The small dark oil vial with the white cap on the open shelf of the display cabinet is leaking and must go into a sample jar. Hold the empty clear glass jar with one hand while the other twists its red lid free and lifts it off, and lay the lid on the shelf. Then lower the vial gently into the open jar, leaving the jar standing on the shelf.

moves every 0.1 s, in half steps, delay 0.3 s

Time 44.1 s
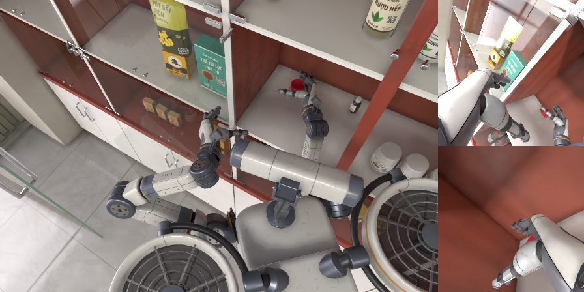C560 R552747456432514572572500569096t515488623i521606624m504606625r487607622l472604602e563803375 L496711393568542561568496427096t515512623i521394624m504394625r487393622l472396602e421721336

hold
R500494500 L500494500
R500480500e499482502 L500480500e500482500
R500464500e500464500 L500464500e500464500
R500456500e500456500 L500456500e500456500
R500454500e499456502 L500454500e502456501
R500462500e501460498 L500462500e500460500
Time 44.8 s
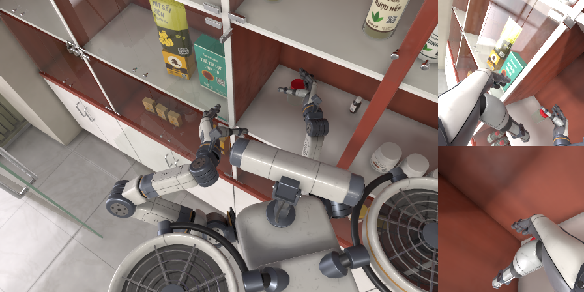C560 R552744456432514572572500569096t515488623i521606624m504606625r487607622l472604602e563801376 L496708393568542561568496427096t515512623i521394624m504394625r487393622l472396602e421719336

R500476500e501472492 L500476500e498470499
hold
hold
hold
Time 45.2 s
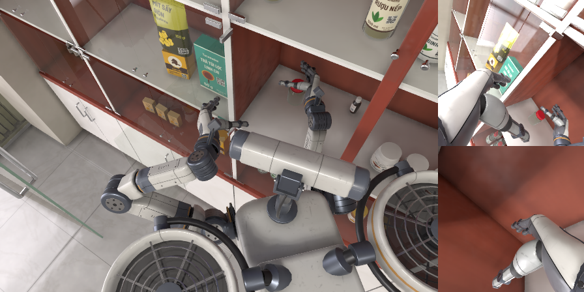C560 R552735456432514572572500569096t515488623i521606624m504606625r487607622l472604602e563792376 L496699393568542561568496427096t515512623i521394624m504394625r487393622l472396602e421710336

hold
hold
L501478484506506508500t500497501i500501500m500501500r500502500l500501501
L503454467513512519500t500492502i500504501m500502500
L501436458525518527500t500496501i500502501
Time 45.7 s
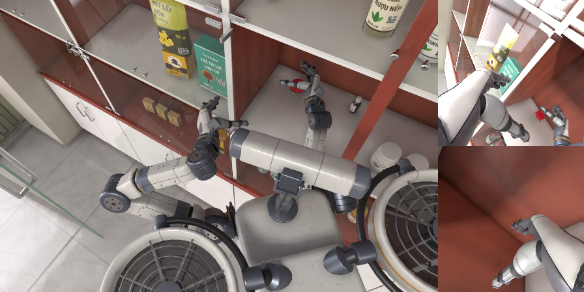C560 R552735456432514572572500569096t515488623i521606624m504606625r487607622l472604602e563790375 L496699393568542561568496427096t515512623i521394624m504394625r487393622l472396602e421709336

L503428459534524530500t500502499i500499500
L501422460542526533500i500499500
L500424462546524532500t500503499
L499424466550520534500t500501500
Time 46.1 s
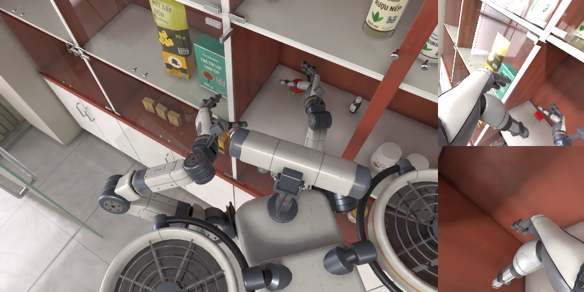C560 R552735456432514572572500569096t515488623i521606624m504606625r487607622l472604602e563790375 L496690387567544559561512422095t515506625i521397625m504395625r487395622l472397603e421707334

L498426468553518530500e492514480
L497428470554516527500e490518480
L497430470558512523500
L499432472561510520500
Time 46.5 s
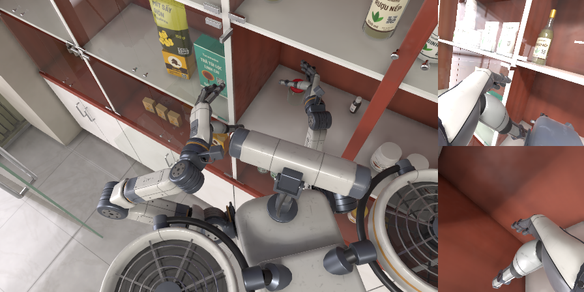C560 R552735456432514572572500569096t515488623i521606624m504606625r487607622l472604602e563790375 L496673379567541562539551423096t515511623i521396625m504396625r487395622l472397603e420709331

L498438474562508516500
L496440473565506513500
L491442470567504508500
L482450465566502505500
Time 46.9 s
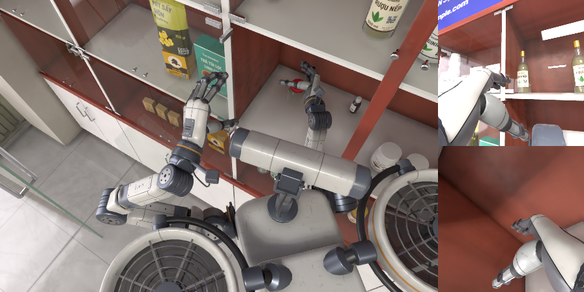C560 R552735456432514572572500569096t515488623i521606624m504606625r487607622l472604602e563790375 L496657373567526570520584450096t515511624i521396625m504396625r487395622l472397603e418713328

L473456460565498503500
L460466455561490499500
L448472453558484496500
L442476453549478493500e496536475
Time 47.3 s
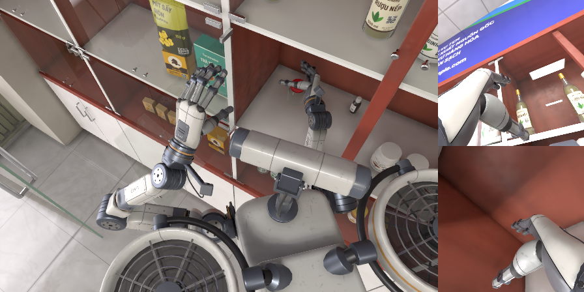C560 R553735456432514572572500569096t515488623i521606624m504606625r487607622l472604602e563790375 L493643366567495574511599496096t515511624i521396625m504396625r487395622l472397603e416719326

L441480455540474488500e496532480
L445486456534476488500e496534499
Re499502502 L448492461530478487500e498540518
Re501500498 L448496466526478485500e500540525
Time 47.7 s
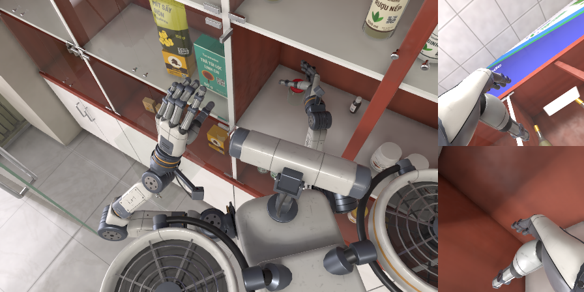C560 R552735456432514572572500569096t515488623i521606624m504606625r487607622l472604602e563790375 L482636356558463572510592539096t515511624i521396625m504396625r487395622l472397603e414727321

L442504460526476485500e504548531
L429512449526474485500
L418522443528472486500
L416528442529470489500
